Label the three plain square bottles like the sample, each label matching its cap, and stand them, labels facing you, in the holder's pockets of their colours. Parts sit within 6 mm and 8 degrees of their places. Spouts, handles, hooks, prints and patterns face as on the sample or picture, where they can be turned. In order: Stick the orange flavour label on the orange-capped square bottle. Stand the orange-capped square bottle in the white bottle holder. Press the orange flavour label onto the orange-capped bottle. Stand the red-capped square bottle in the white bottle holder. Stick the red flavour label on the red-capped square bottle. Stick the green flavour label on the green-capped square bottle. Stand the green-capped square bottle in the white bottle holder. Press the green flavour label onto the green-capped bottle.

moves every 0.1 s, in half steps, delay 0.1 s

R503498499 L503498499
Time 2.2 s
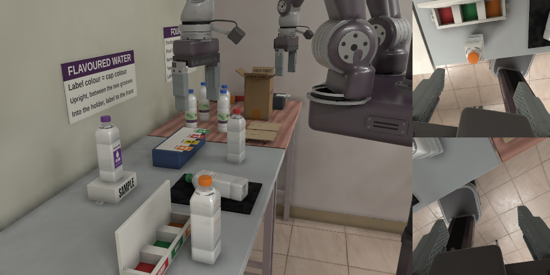C519 R573551586500600501561499579094e603445544 L494541437499600501561500579094e545437437

B502495504
B507483514
B513469525
B516461531
B515462530
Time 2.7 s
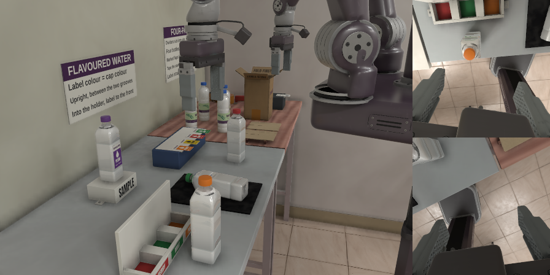C519 R569550594500600501555499583094e601445556 L499541441499600501556500583094e551437445

B511471522
B506486511
hold
hold
hold
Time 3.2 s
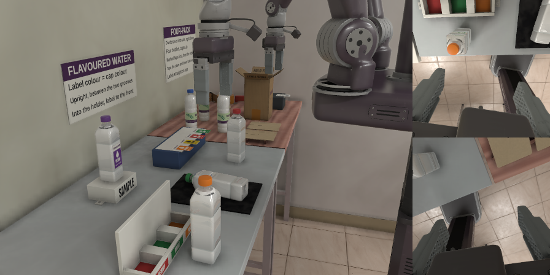C519 R565550600500600501552499586094e599445563 L502542445500600501552500585094e553437450

hold
hold
hold
hold
hold
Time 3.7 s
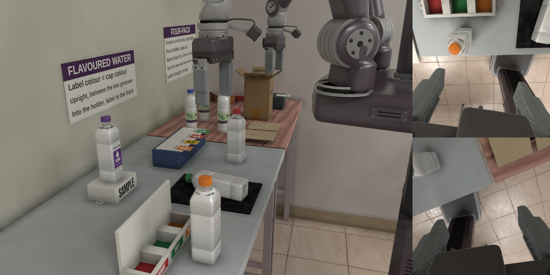C519 R566551602500600500552500585094e599445564 L503541446499600500552500585094e553437451

hold
R496506487503504504500 L501512489499502502500
R491518478505508507500 L502528483499502506494
R481532459509514513500 L500550469496504512500
R470542440511520519460 L499570453494508517500
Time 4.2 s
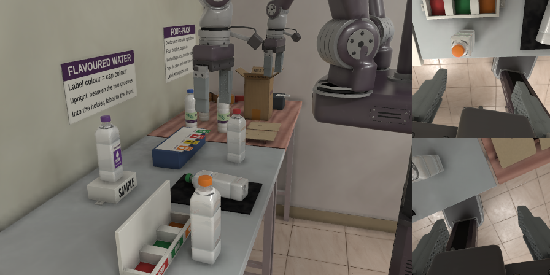C519 R563555596495600505557499582094e598445561 L502548442495600499554504584088e550439449

R460546428511522523460 L500580439491510522500
R453546424511522526460 L498578434489512526500
R455540434507520526470 L500568444487512525500
R458534445501516525500 L503558454486512520500
R458534450501514525500 L507552459486512518500
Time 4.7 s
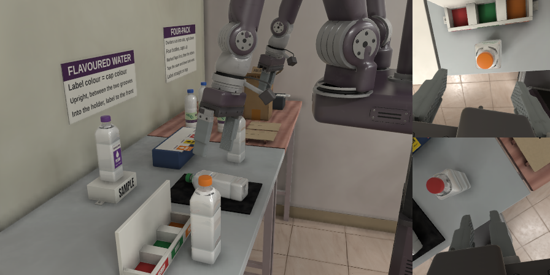C519 R550567578475596515571508570024e591449555 L501569426474596491560523577088e538448439

R457532449498514526500 L511546465495508518500
R453532447498512526500 L511542474505504516500
R450534448497514528500 L510540480515502514500
R443536449497516532500 L513538488524500515500
R441538452496516534500 L513534496530498515500
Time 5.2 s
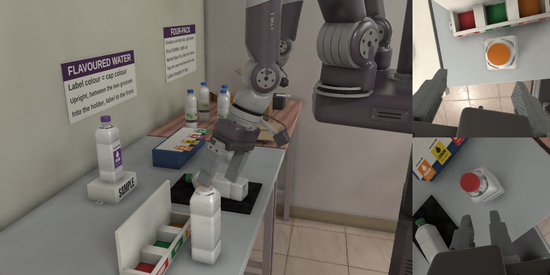C519 R536577564454587519576528559024e579460548 L503581419460592500559526576088e532459423

R444536460493516535500 L513530500532496516500
R447532466492516534500 L516526504533494519500
R449528472490516533500 L517522506532494521500
R451526477489514535500 L514520507529494522500
R453524483489514535500 L514518507528492523500
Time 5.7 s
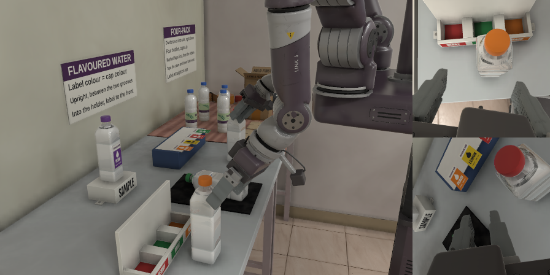C519 R521586555432570522571555544024e568477542 L506589419444580524552511585088e537474401

R456522489487514534500 L514516507526490524500
R459522493487514534500 L514514507523488525500
R459520497487514534500 L513512509522488527500
R460520500485512533500 L513510509520488526500
R465518502485512533500 L512508506516488522500
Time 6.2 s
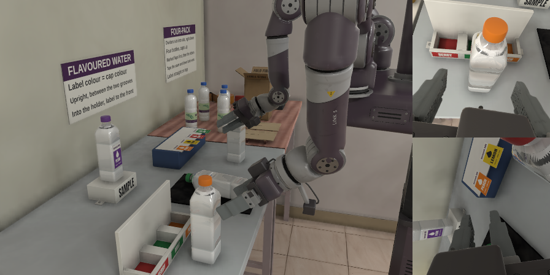C519 R508593553416549524555579527024e561495539 L510594421425557533541502591088e548494386

R468516506487512534500 L509504505511492514500
R468514510487512534500 L504502505505496507500
R469514511486510536500 L503500504
R471512512486508536500
R475510514487508534500 L502498501500500500500
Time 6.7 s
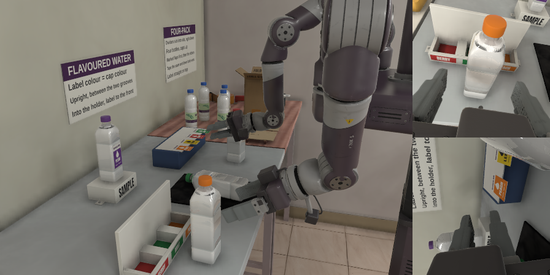C519 R500597555407524528528595511024e559514538 L511595422420550532537500593088e552500384

R478508516487508534500
R481506515487508534500
R485504512490506529500e586574494
R491504509494504520500
R501498507495502513500
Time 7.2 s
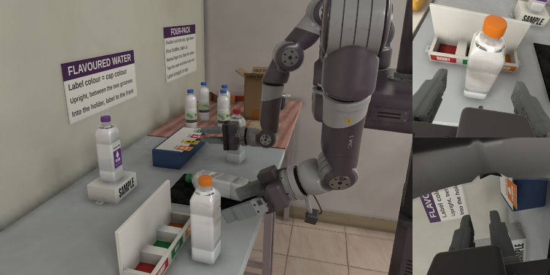C519 R494599558405502533502600501024e569532538 L511595421420550532537500593088e552500384

L502498501
hold
R499498502
hold
hold
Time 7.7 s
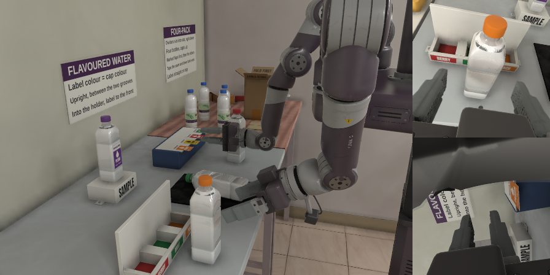C519 R494599558405500533500600500024e570533538 L511595421420550532537500593088e552500384

L504498502
R503498504 L505496503
hold
hold
hold
R498508504 L495504506
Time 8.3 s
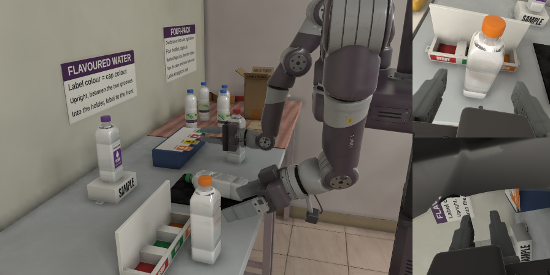C519 R494599558406500533500600500024e570533538 L511594422420550532537500593088e552500384

R492520507 L484510510500502500500
R483536511 L469520518500506500500
R478552513 L457528523500506500500
R473554513 L449532526
R470546514500498500500 L450532524498502499500
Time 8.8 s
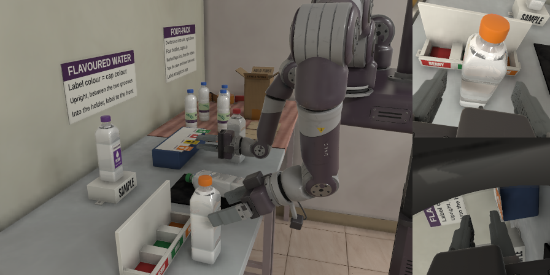C519 R489610561406500533500600500024e570546539 L501601426421550536541499591088e538506389

R468530515 L458526521
R471512512 L469520518
R478502507 L481512511
R487500504 L493506505
R496498503 L499502502
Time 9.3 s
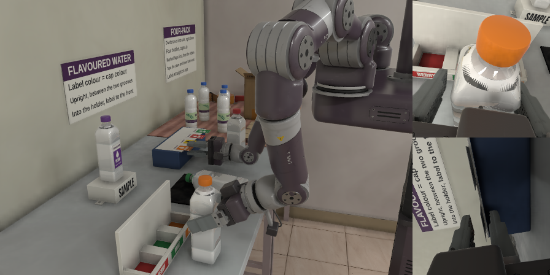C519 R481614564405500532500600500024e570554541 L492606430421550536541500591088e528511396

hold
R502498501
R502500501500500500494 L502496501499500502494
hold
R502498501500500500494 L502498501500500500494
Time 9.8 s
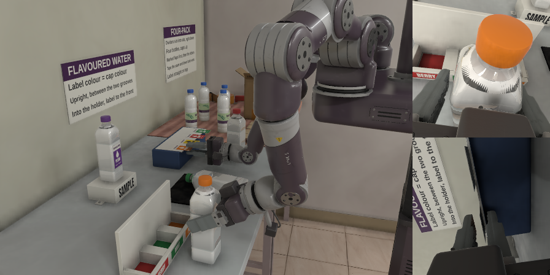C519 R481614564405500532500600500018e570554541 L492606431421550535541500591082e528511396

hold
R504496500500500500496 L504498500500500500494
hold
R502498501500500500497 L504498502500500500494
L502498501
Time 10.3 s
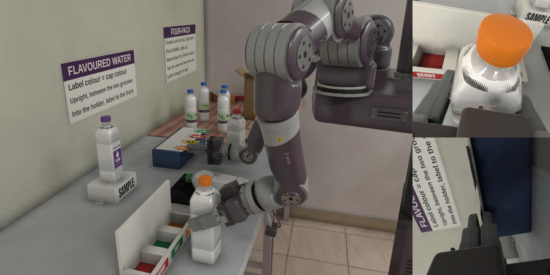C519 R481614564405500532500600500000e570554541 L492607431421550535541500591064e528511396

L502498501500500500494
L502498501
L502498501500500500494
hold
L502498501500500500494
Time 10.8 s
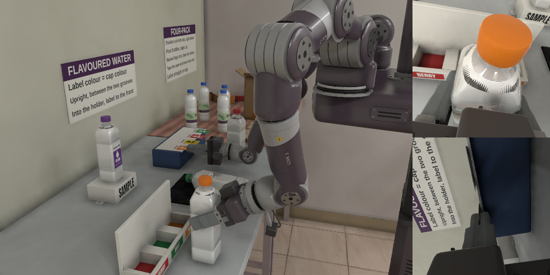C519 R481614564405500532500600500000e570554541 L492607430421550535541500591060e528511396

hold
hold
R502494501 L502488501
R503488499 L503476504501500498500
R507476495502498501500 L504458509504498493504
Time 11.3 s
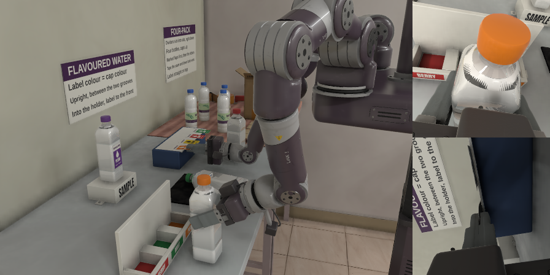C519 R481613564405500532500600500000e569552541 L492605431422551535541500591059e528509397

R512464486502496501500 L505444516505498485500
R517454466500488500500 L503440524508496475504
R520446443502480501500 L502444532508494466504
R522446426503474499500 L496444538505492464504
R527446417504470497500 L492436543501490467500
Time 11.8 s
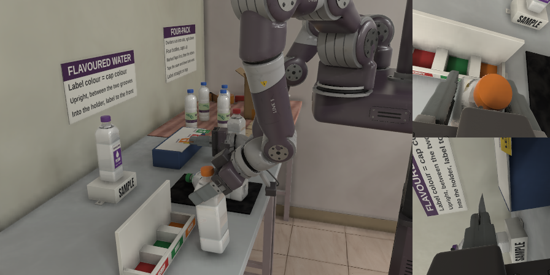C519 R485601552402501519501600502000e569537539 L492590438435568535533484593060e522483410

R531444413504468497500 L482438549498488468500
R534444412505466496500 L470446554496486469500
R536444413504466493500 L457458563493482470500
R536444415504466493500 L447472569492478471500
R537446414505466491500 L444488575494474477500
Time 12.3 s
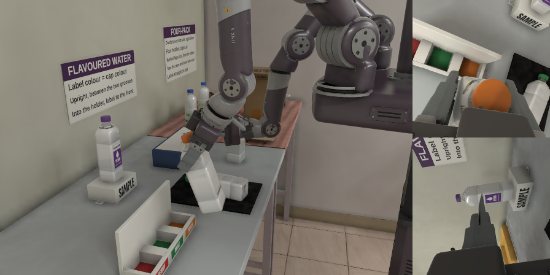C519 R494586528401507489506600506000e572516534 L481578455454586523511480597059e519461443

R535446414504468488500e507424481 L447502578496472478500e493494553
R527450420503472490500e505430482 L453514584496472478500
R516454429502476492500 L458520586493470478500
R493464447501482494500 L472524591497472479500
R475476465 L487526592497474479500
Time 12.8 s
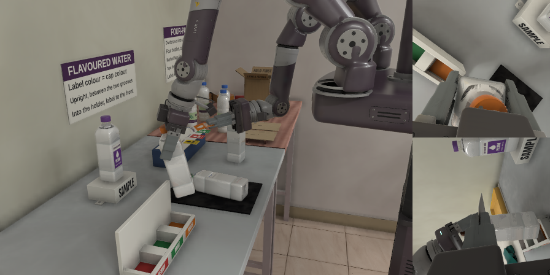C519 R498574508407517467513598511000e574499529 L468583479469595508480485597059e514466467

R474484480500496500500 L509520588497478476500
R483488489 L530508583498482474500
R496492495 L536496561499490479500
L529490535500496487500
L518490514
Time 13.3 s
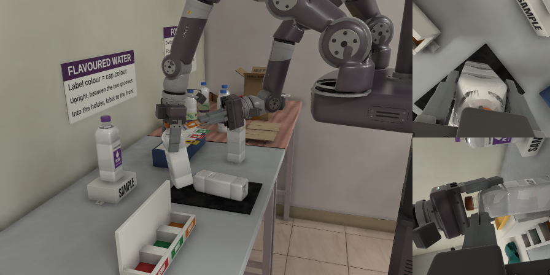C519 R494572505408517465513598512000e573498528 L473586498488599502464494593059e514471481

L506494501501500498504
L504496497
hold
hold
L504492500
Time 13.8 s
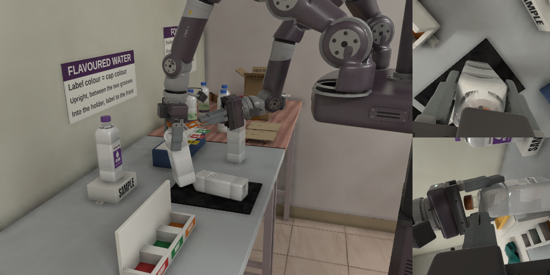C519 R493572505408517465513598512000e573498528 L473586498489599502464494593059e514471481

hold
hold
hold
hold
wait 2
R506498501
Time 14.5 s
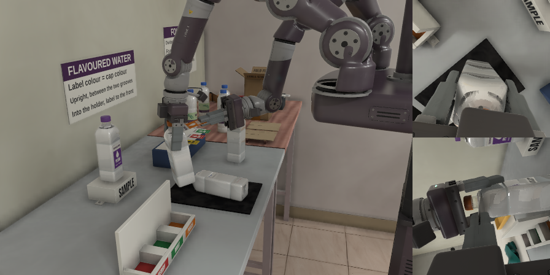C519 R494572505408517465513598512000e573498528 L473586498489599502464494593059e514471481

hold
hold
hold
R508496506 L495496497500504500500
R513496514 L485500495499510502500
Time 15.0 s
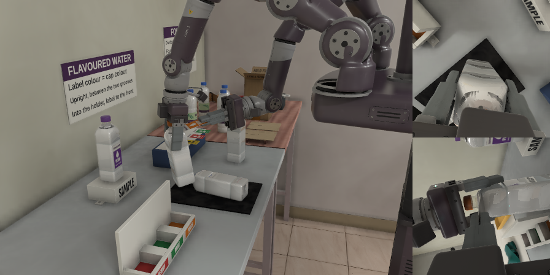C519 R494572505408517465513598512000e573497528 L473586498489599502464494593059e514471481

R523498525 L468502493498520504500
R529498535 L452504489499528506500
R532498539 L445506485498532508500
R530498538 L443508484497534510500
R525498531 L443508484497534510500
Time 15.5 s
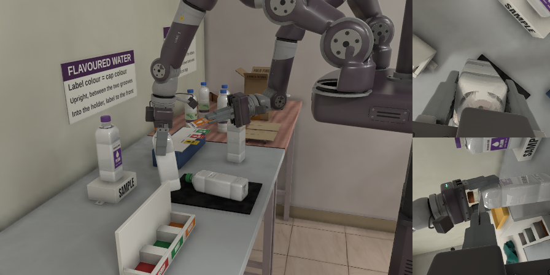C519 R500572514408517465514598512000e575496535 L461589495485599503488495599059e509478478

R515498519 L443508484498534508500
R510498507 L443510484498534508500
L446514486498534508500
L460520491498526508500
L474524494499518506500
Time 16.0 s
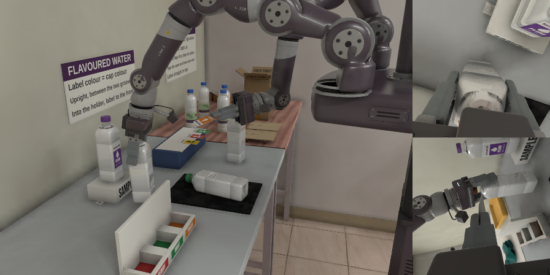C519 R503572517408517465514598512000e575495536 L445595491479598506520498598059e503489473

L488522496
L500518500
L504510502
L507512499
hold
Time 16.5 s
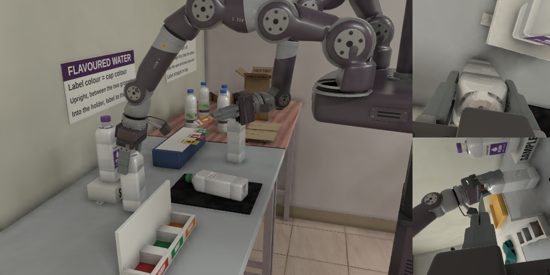C519 R504571517408517465513598512000e575496536 L441599490477597508526498597059e501494473

L506516501498500499529
hold
L506516501
hold
hold
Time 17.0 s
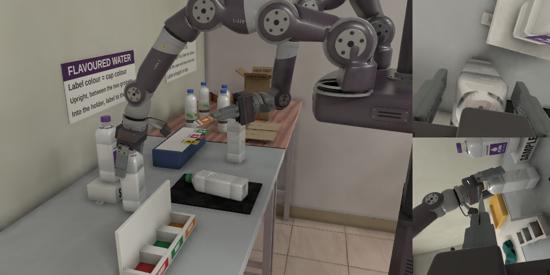C519 R503572517408517465513598512000e575496537 L442600490477597508526499597088e501495473

hold
hold
hold
R497500501
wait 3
L504502502
L504492502500500500500
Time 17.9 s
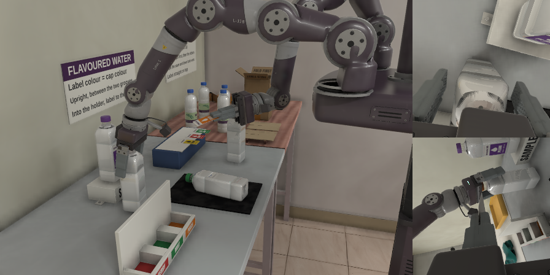C519 R503572517408517465513598512000e575496537 L442600490477597508526499597088e501495473

L506480501501500507500
L509472500501500516500
L512476499505500525500
L512484499509500531500
L513490497508500533500
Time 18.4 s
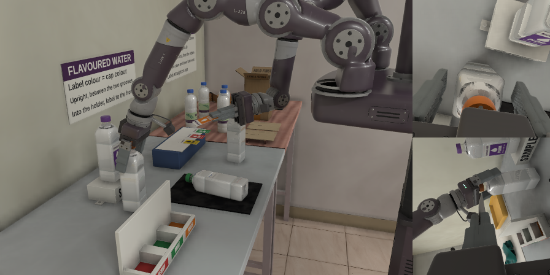C519 R503572517408517465513598512000e575496536 L443596490464593510526499597088e504486473

L512492499509500536500
L511490501510500537500
L511488501509500536500
L511488501509500536500
L511490501511500535500
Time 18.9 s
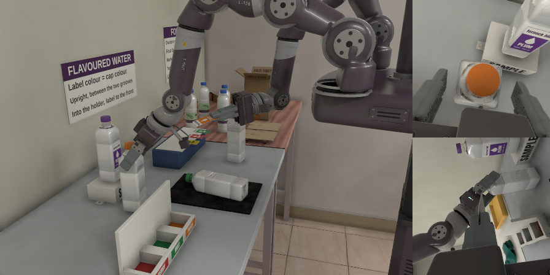C519 R503572517408517465513598512000e575496536 L445594489435574517526500597088e505486473

L509492500510500534500
L507492499508500533500
L507494499506500523500
L506494501503500515500
L504496500503500508500
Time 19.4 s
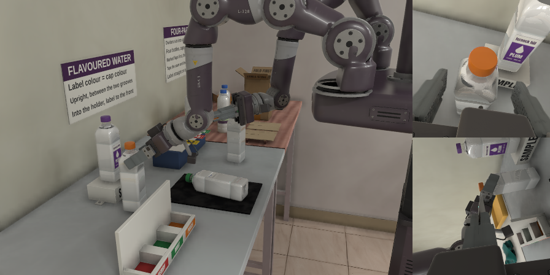C519 R503572517408517465513598512000e575496536 L447592489418553522526500597088e504494473

hold
hold
hold
L496506500
L488514501499502502500
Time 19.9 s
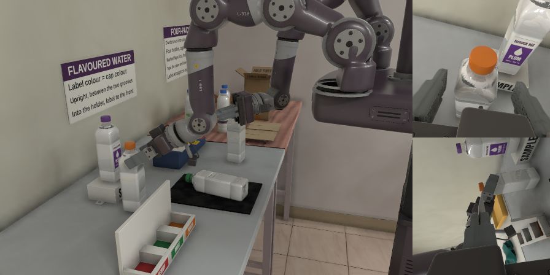C519 R503572517408517465513598512000e575496536 L446593489417551522526500597088e503495473

L483528503
L479540503501502503500
L480544503
L486540502
L492526503
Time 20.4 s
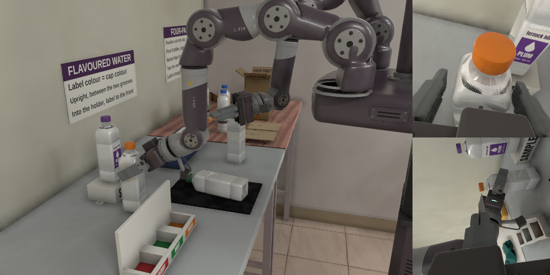C519 R502572517408517465513598512000e575496536 L440603489416549524527500596088e501507472

L497512501
L502504501
hold
hold
L502496501500500500494
hold
